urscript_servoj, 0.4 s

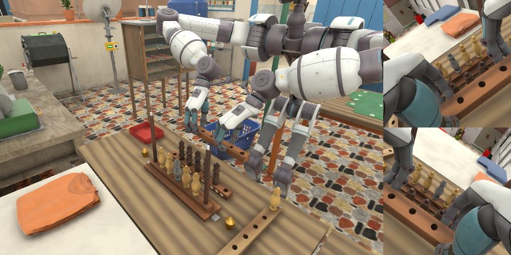R joints 135 54 -122 132 46 -60 92, 619 -140 162, 0 9 -100, 100 6 1, 30, tips 23 32 153, 33 85 155, 8 81 153. L joints 132 40 -118 126 48 -56 89, 637 19 162, -1 -9 -100, -96 27 -1, 30, tips 24 -32 153, 34 -84 154, 9 -80 153. Torso joints 436. Base. Camera 1247 396 623, -65 -59 -49, -67 74 0
servoj([2.3519, 0.9450, -2.1215, 2.3076, 0.7984, -1.0488, 1.6004]) # right
rq_move(191) # right
set_thumb([0.023, 0.032, 0.153]) # right
set_index([0.033, 0.085, 0.155]) # right
set_middle([0.008, 0.081, 0.153]) # right
servoj([2.3070, 0.6953, -2.0553, 2.1952, 0.8428, -0.9754, 1.5574]) # left
rq_move(191) # left
set_thumb([0.024, -0.032, 0.153]) # left
set_index([0.034, -0.084, 0.154]) # left
set_middle([0.009, -0.080, 0.153]) # left
set_torso([0.436])
set_base([0.000, 0.000, 0.0000])

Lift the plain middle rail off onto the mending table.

servoj([2.1795, 0.9211, -2.1696, 2.2944, 0.5621, -1.0320, 1.7121]) # right
rq_move(222) # right
set_thumb([0.017, 0.065, 0.141]) # right
set_index([0.032, 0.067, 0.150]) # right
set_middle([0.008, 0.067, 0.148]) # right
servoj([2.1442, 0.6847, -2.0999, 2.1855, 0.6237, -0.9734, 1.6444]) # left
rq_move(223) # left
set_thumb([0.018, -0.066, 0.140]) # left
set_index([0.032, -0.067, 0.149]) # left
set_middle([0.008, -0.065, 0.147]) # left
set_base([0.000, 0.000, -0.0001])
